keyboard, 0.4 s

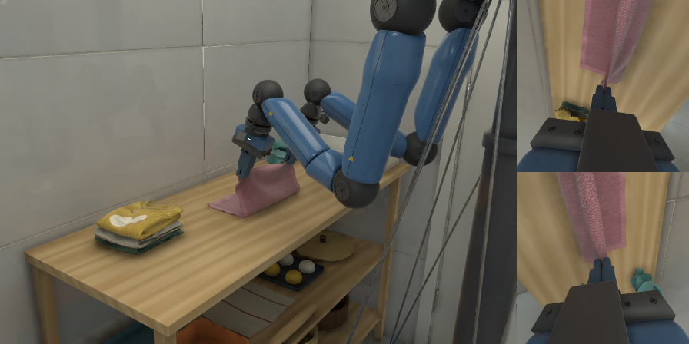R 105 414 1409, -29 94 20, -77 -35 54, 5. L -31 399 1224, -26 95 19, 77 32 -55, 3. Base. Camera 526, 1 31 95, 100 -2 0

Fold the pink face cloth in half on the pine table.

R> a23 f14 w17 k3 l4 z2 L> a28 f16 w21 k5 l6 x3
